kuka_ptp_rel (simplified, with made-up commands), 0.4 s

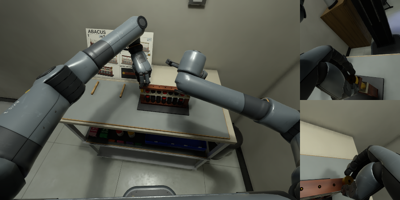R joints 41 54 -51 120 30 -107 103, 556 -207 182, 1 0 -100, 70 -71 1, 21, tips 16 27 123, 25 63 124, 6 66 125, -14 43 56. L joints 74 19 -49 50 100 -108 -102, 592 29 183, 0 0 -100, 86 51 0, 20, tips 18 -29 123, 25 -65 125, 6 -67 126, -14 -42 56. Torso joints 687. Camera 126 -2 635, 61 -2 -79, -3 -100 0

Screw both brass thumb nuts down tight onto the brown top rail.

R: PTP_REL {A1 -5.87, A2 15.10, A3 3.75, A4 6.64, A5 7.03, A6 31.45, A7 -31.90}
R: GRIP(27.5)
R: SET_thumb({thumb_x 0.1, thumb_y -3.6, thumb_z 0.1})
R: SET_index({index_x 0.1, index_y 2.5, index_z 0.2})
R: SET_middle({middle_x 0.0, middle_y 1.9, middle_z 0.0})
L: PTP_REL {A1 -11.68, A2 13.84, A3 3.18, A4 26.36, A5 -2.56, A6 22.37, A7 39.53}
L: GRIP(30.5)
L: SET_thumb({thumb_x 0.1, thumb_y 5.5, thumb_z 0.1})
L: SET_index({index_x 0.3, index_y -6.9, index_z -0.7})
L: SET_middle({middle_x 0.0, middle_y -5.4, middle_z -0.5})
L: SET_ring({ring_x -0.2, ring_y 0.3, ring_z 5.0})
SET_torso({t1 -1.2})
